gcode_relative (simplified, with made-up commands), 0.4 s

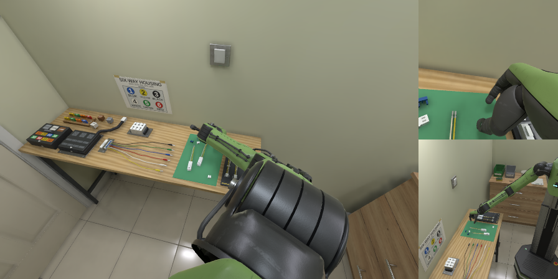R 428 -594 850, 16 -8 -98, -10 -99 7, 17, tips 15 24 125, 15 69 125, 6 44 74, -10 40 66. Head -55 48. Camera 95 -65 1555, 38 -55 -74, -82 -57 0

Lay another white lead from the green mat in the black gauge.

G91 G1 X3.4 Y16.9 Z-0.3 A5.1 B2.0 C-15.1 S17.7
